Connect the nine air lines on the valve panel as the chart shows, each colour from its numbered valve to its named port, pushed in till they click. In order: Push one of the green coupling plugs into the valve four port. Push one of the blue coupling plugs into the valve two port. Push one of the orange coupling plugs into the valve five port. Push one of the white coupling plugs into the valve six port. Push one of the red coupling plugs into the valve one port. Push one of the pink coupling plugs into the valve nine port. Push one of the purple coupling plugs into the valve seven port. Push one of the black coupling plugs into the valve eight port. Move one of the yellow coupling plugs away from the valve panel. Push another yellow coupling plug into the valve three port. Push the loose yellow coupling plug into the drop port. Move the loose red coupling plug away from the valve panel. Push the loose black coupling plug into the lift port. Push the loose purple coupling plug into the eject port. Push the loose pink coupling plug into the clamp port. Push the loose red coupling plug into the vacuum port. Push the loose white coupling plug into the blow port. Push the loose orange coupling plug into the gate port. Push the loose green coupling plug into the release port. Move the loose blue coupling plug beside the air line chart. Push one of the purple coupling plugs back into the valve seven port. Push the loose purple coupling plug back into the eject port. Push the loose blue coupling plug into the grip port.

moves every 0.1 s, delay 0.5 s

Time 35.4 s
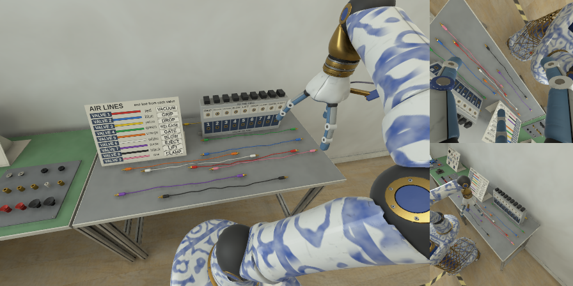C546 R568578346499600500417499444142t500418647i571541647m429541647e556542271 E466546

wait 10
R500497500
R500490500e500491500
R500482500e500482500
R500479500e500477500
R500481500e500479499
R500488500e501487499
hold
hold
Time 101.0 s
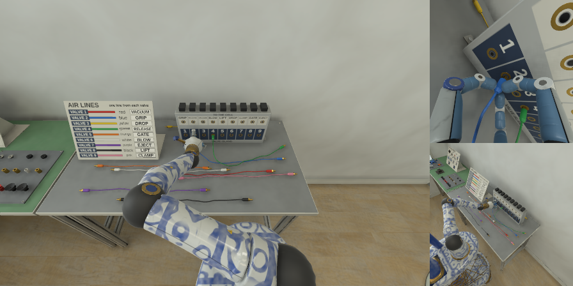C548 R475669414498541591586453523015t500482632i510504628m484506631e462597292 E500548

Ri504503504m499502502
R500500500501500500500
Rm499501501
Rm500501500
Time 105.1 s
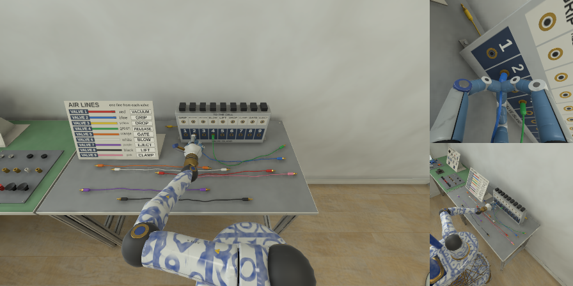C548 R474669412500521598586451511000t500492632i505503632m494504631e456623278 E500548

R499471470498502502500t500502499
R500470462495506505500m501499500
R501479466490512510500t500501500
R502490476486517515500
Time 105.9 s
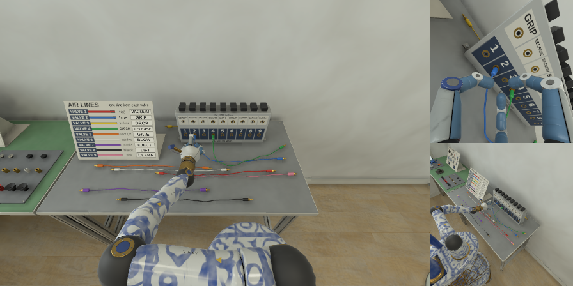C548 R474658397503526597589456509027t500478632i519511633m481511633e455609266 E500548

R501503493483526511500e502497520
R502503493484527509500
R502503494485527508500
R502503494485528507500
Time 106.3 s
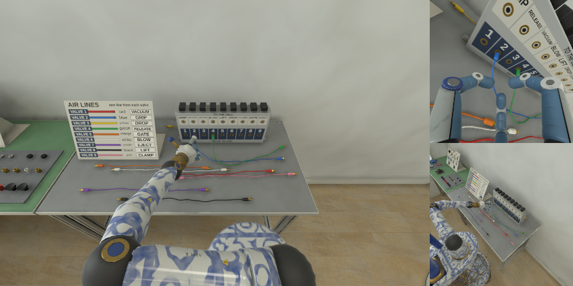C548 R476658390522549584597477489027t500479633i519511633m481510633e457594263 E500548

R502504494486529506500
R502505494488530504500
R502505494490531503500
R503505493491531502500
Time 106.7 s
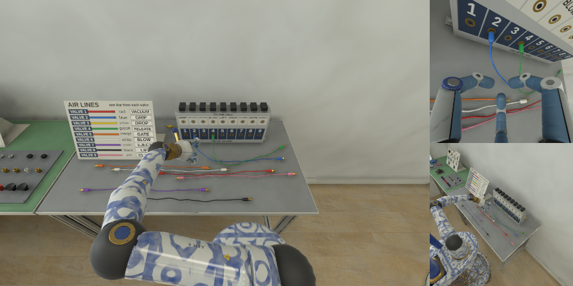C548 R477660386539571559590485458027t500479633i519511633m481510633e458592270 E500548

R503507493492531501500
R503510494494528500500
R503515496496520500500
R502518497498512501500
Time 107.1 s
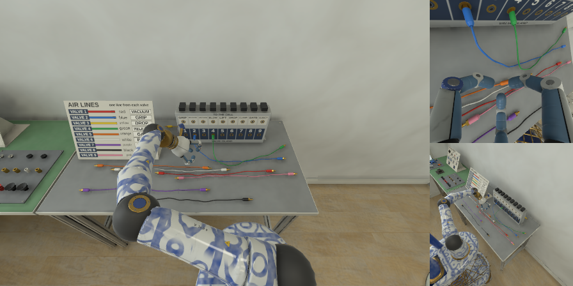C548 R478662382551582526567481428027t500479633i519511633m481510633e460596285 E500548

R501512498499506501500
hold
hold
hold
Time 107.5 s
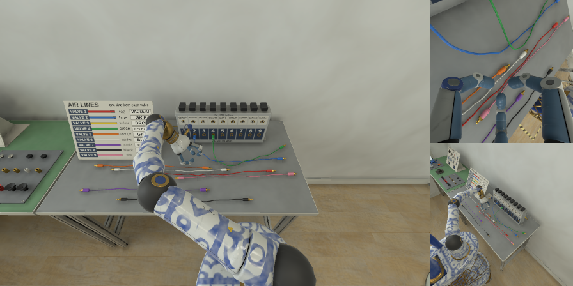C548 R479665379555583496534474410027t500479633i519511633m481510633e466601302 E500548

R509504499500499500500
R517509498500498500500
R522511497500497500500
R523512496500497500500
R522513496500497500500
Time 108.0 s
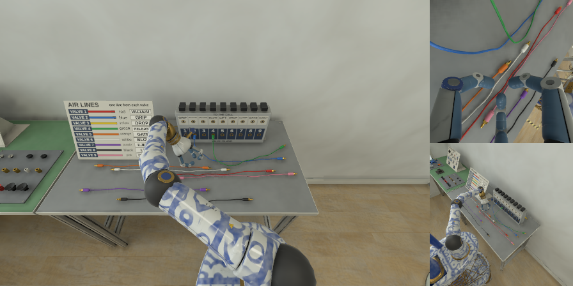C548 R479669378554584491527473408027t500479633i519511633m481510633e468605306 E500548

R519515497500497500500
R512517499e497510497
R505516501
R502509506
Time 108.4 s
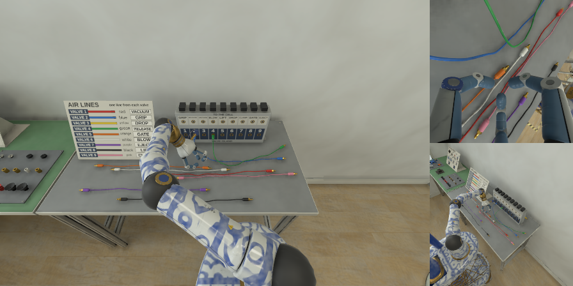C548 R485673378554584492529473408027t500479633i519511633m481510633e466604304 E500548

R502503510
R502500513
R501500514
R501500514500500500500
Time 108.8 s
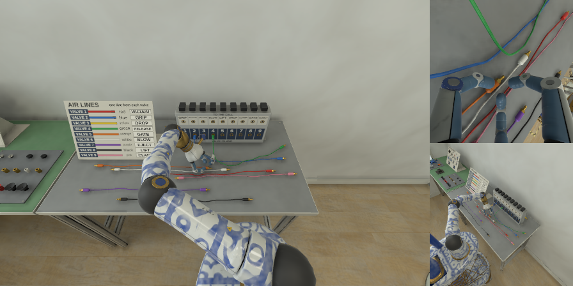C548 R492679376554584494533473410027t500479633i519511633m481510633e465605302 E500548

R502500513
R501500508
R500499502
R495496496
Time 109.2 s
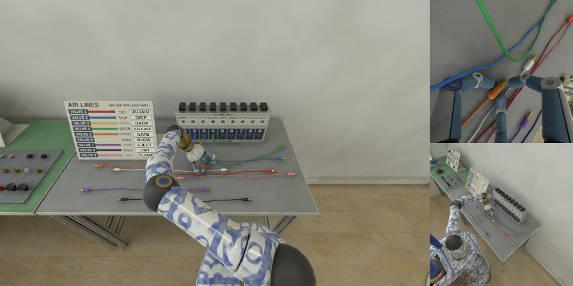C548 R493681380554584494533473410027t500479633i519511633m481510633e467608305 E500548

R491491494
R486486496
R484484500
R489489501
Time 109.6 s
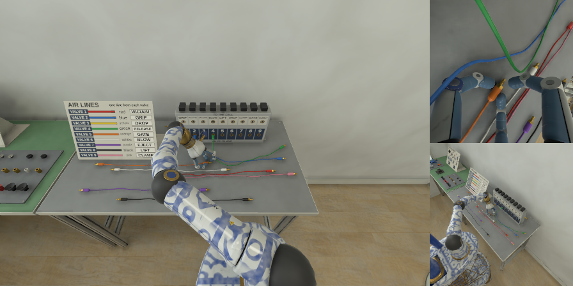C548 R494682385554584494532472410027t500479633i519511633m481510633e470610310 E500548

hold
R500499500
hold
R500500500500499500500t500499500
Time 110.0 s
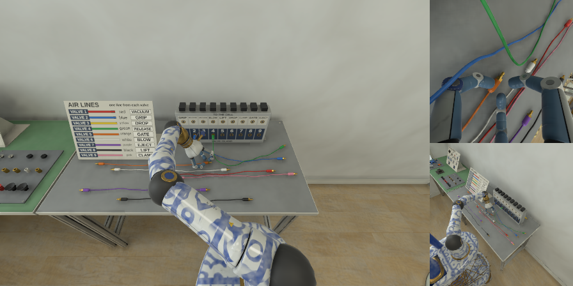C548 R490678383554584494533473409027t500479633i519511633m481510633e469608308 E500548

R502502500500494500500
R504504500500488500500t500499499
R505508500500485500500
R505512500500486500500
R504515501500491500500
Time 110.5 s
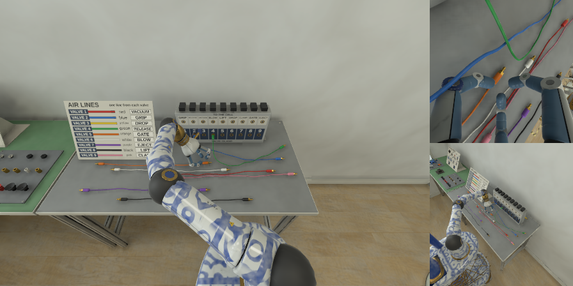C548 R487675384554584494533473410027t500479633i519511633m481510633e469607309 E500548

R503516500t500501501
R502511500
hold
hold
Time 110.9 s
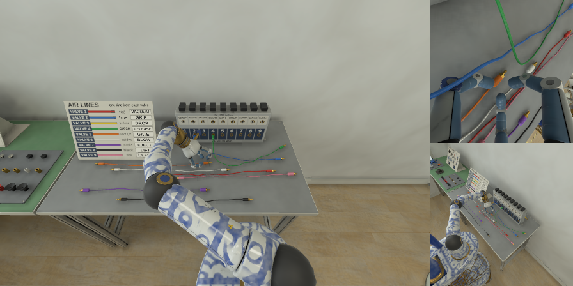C548 R489678384554584502545472415027t500478632i519511633m481510633e466606304 E500548

Rt500505500i496497500m505497500
hold
R502501499t500505500i495497500m505497500
Rt500504500i495497500m505497500
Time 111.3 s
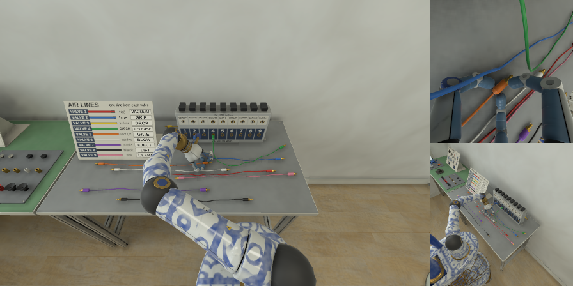C548 R490683384554584506552473419027t500479632i519511633m482511633e465608303 E500548

Rt500504500i495497500
Rt500500499i498499498m502499498
Rt500501498i496497496m505497495
hold
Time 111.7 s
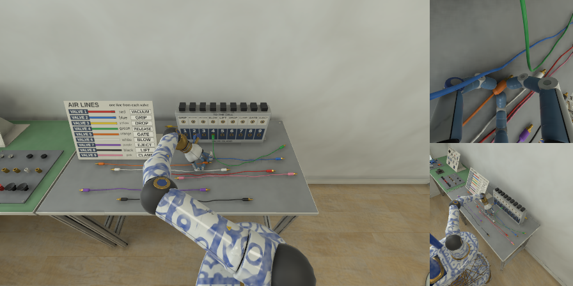C548 R490683384554584506552473419019t500483633i515509633m485508633e465608303 E500548

Ri498499499m504497497
R500500500t500503498m505497497
Ri498500500m505496496
Rt500504498i498499500m506496496
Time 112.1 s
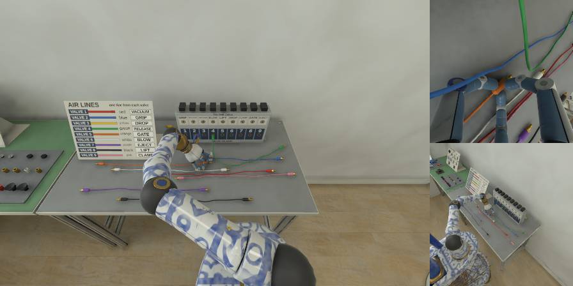C548 R490683384554584506552473419014t500485633i512507632m487507633e465608302 E500548

hold
Rm506495496
R500501500
hold
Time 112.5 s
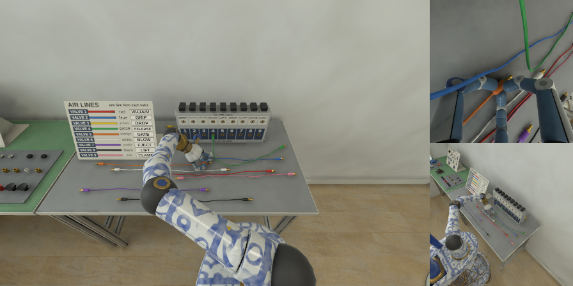C548 R490683384554584506551472419012t500485632i510506630m488507632e465608303 E500548

hold
R494489500t500506495i496498498m509493492
R489478499500498500500t500508495i494496497m511492491
R492469498501491501500i495497498m510491491e494481484
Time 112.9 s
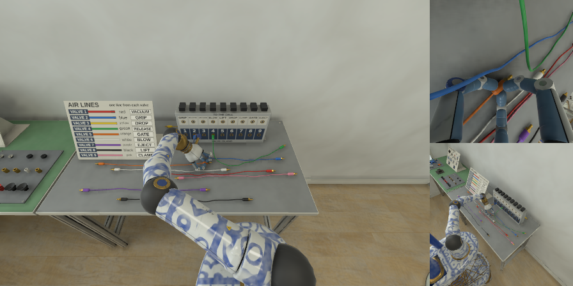C548 R490683384554584506551472419011t500485632i510506630m488507633e465608303 E500548

R499467499501483502500t500506496i498499500m508492492e493472476
R507474500501477503500i500500501e494469472
R514483500501475502500e498467475
R518488500502475501500t500507495m509491491e501467477
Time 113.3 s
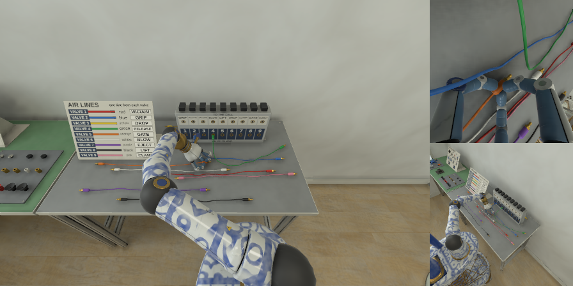C548 R489681384554584506552473419010t500485632i509505630m489507633e465607302 E500548

R518489500503475501500i498499501m510490490
R517489500505475500500t500509494i497498500m511490489
R517491501506475499500t500509493m512489488
R518493501506475498500
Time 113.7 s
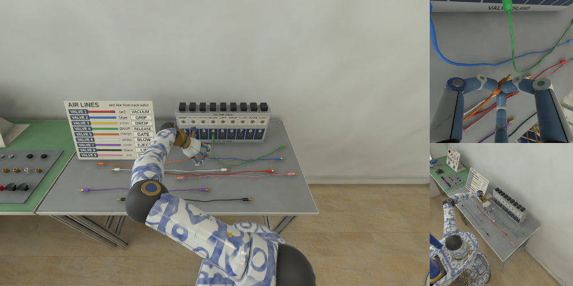C548 R489669384548586520572476434009t500485632i508504629m488507633e463597294 E500548

R518496501506475498500
R518498501507475497500
R518499501508476496500
R518499501509476495500
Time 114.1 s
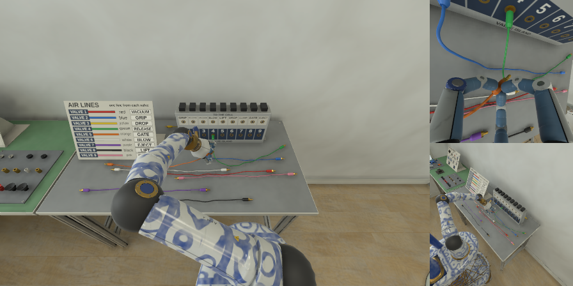C548 R496665385536584540591479463009t500485632i508504629m488506633e465582286 E500548

R518499503509477494500i499499501m512489487
R517501508510477494500
R516506514510478494500
R511512526507483496500
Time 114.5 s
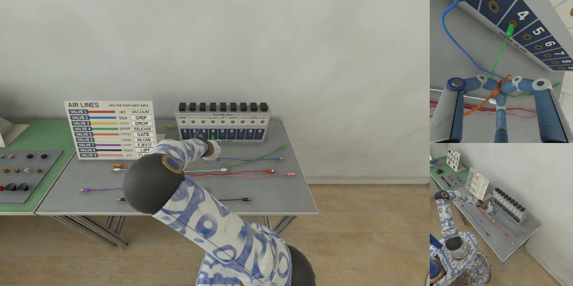C548 R504664386521578558597477495009t500485632i508504629m488506633e477564287 E500548

R506517536503490498500e510521535
R503514537t500510493i500500502m512488487
R503507529501499500500
R502502517
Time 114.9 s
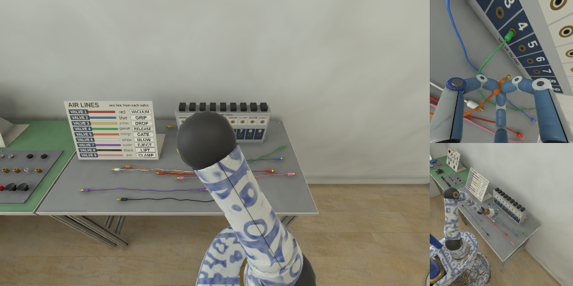C548 R511664389507568573591466523009t500485632i508504629m488506632e498552300 E500548

R501501506
Rt500508494i502501503m510490489
Rt500506495m508491491
R500500501
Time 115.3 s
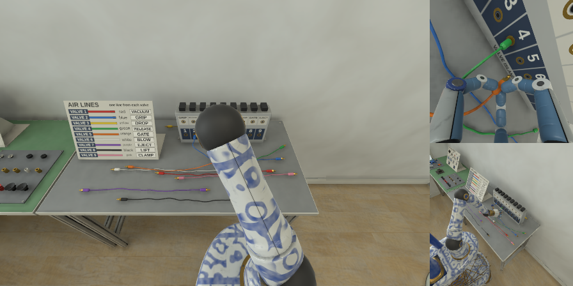C548 R513669402500564577586461532009t500485632i508504630m488506632e504558313 E500548

R499500508499499500500t500507494i502501502m509491490
R499499514499498500500
R499499517
R499500515
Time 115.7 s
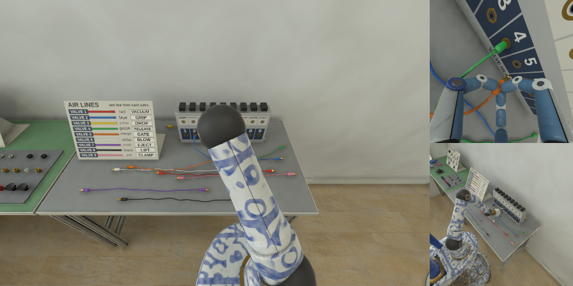C548 R513669405500564577586461532009t500485632i508504630m488506632e504560316 E500548

R499500513500499500500
R500499510
R501498508502500500500t500507497i493496495m510495494
R500497506504500500500
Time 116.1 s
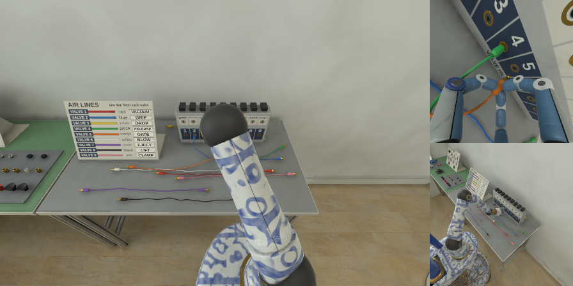C548 R513669409499564576586462534011t500485631i510505631m488506632e505560317 E500548

R500497506
R500499506t500508496i494497496m512494492
R500500505t500509495i494497496m513493491
Rt500510494i493497496m515492489
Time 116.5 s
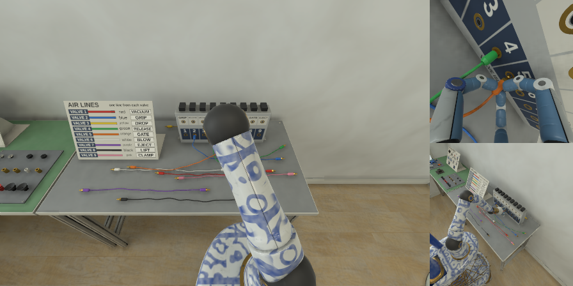C548 R512669414498564576586462534011t500485631i510505631m488506632e507562319 E500548

hold
hold
R499499503506500501500t500512492i492496495m517491487
R499499503511500501500i491495495m517490487
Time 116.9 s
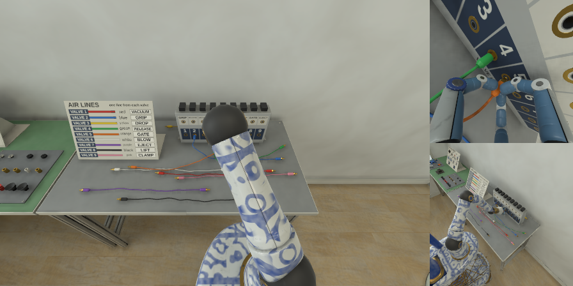C548 R513669416498562578586460533007t500485632i506503627m488507633e506563320 E500548

R499499504511500500500e485512501
R500499505508500500500t500513492i491495494m518490486e488511502
R500498505
R500499506502500500500
R500499506
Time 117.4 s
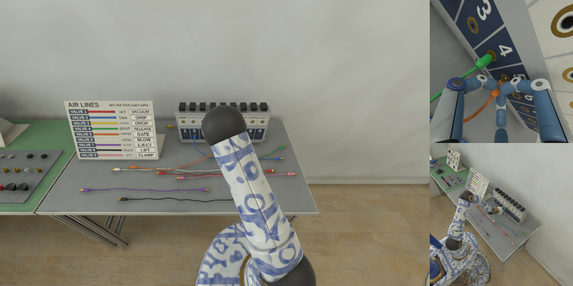C548 R512668416498558581586459531007t500485632i505503627m488507633e506564321 E500548

hold
hold
Rt500512492i494497497m517491487
R500498504t500506495i501501501m510496493
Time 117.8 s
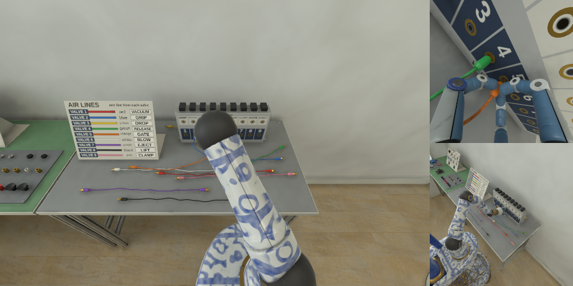C548 R512668417498551586586457528006t500485633i504502627m487506633e502567321 E500548

R500498502t500499499i509506505m500501498
R500499499502500500500t500497499i512507506m497503499
R500502494506501500500t500496500i511507505m496503499
R500504489511501500500i506503502
R499504486514501501500i502501501
R500504486515501501500t500498501m500500501
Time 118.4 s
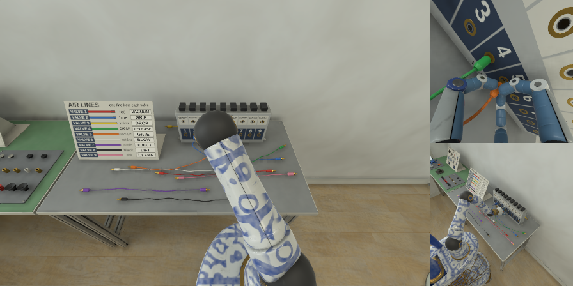C548 R512668417498551586586457528006t500485633i504502626m487506633e502568321 E500548

R500504486515501500500t500499501
R500504487514501500500
R500503492510501500500
hold
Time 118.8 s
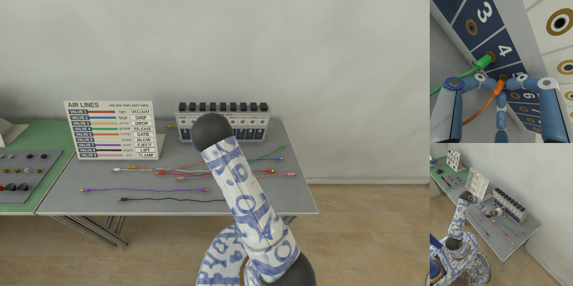C548 R512668415498544590586455524020t500482632i515509632m484509632e499570321 E500548

R500500499
Rt500501500
Rt500503500i498499500m503498500
Rt500506500i496498500m505497500
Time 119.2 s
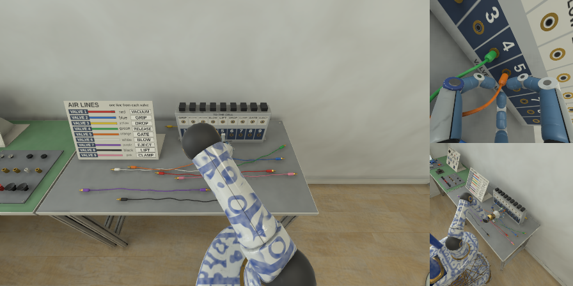C548 R512669410499525597587452513021t500480633i516509633m484509633e493579323 E500548

Ri496497500
Rt500505499i496497500m505497499
Rt500505500i496497500m505497500
Rt500505500i495498500m505497500
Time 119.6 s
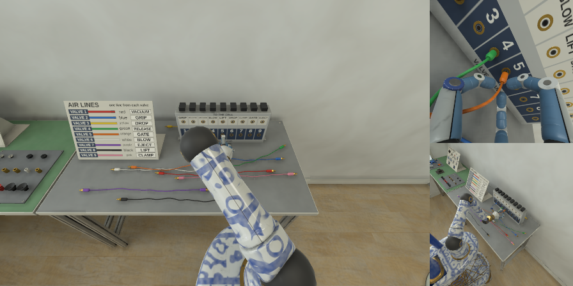C548 R512669409499521598587451511021t500481633i516509633m484509633e491581323 E500548

Rt500504500i495498500m504497500
Rt500505500i495498500m505497500
Rt500503499i495497499m505496499
Rt500500499i495497500m501499499
